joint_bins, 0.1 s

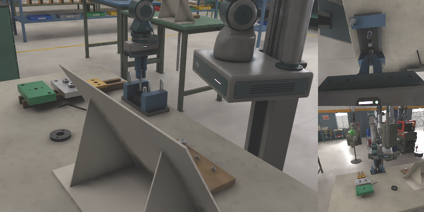R joints 9 26 10 135 -13 20 -98, 409 4 927, 0 0 -100, 93 36 0, 9. Torso joints 591. Base. Camera 620 1087 1294, -23 -89 -40, -97 24 3

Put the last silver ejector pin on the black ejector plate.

128 129 128 128 128 127 128 0 128 128 128 128
